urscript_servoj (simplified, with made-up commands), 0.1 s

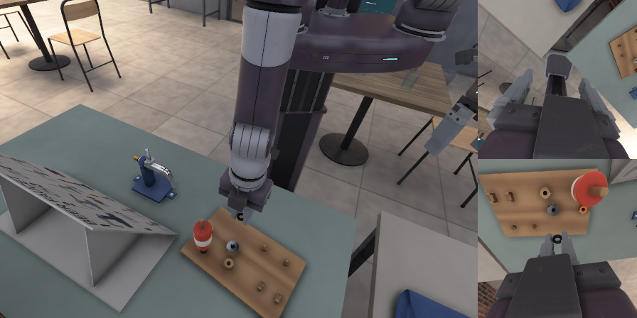R joints 20 48 38 87 2 8 13, 391 -310 108, 0 0 -100, -57 -82 0, 19. L joints -17 26 14 111 0 29 17, 406 83 309, 0 0 -100, 0 -100 0, 94. Torso joints 938. Base. Camera 689 -393 583, -70 15 -70, 14 99 7
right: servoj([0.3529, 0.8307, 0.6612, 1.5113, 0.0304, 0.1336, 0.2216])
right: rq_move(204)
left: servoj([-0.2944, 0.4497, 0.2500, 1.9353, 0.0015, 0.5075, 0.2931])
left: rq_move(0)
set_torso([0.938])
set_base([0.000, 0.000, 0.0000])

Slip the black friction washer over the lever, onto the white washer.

right: servoj([0.5031, 0.7549, 0.6741, 1.5929, -0.0213, 0.1197, 0.1239])
right: rq_move(255)
left: servoj([-0.2949, 0.4493, 0.2501, 1.9356, -0.0003, 0.5069, 0.2952])
set_base([0.000, 0.000, -0.0001])
